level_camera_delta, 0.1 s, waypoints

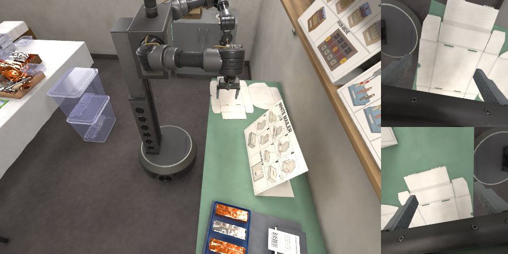R 202 791 928, 0 100 0, -100 0 4, 100. L 215 790 1267, 0 100 0, 100 0 -3, 110. Base. Camera 978, -2 75 66, 100 2 0

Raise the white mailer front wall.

R499500500500499499500 L500500501499499501500 B508500477
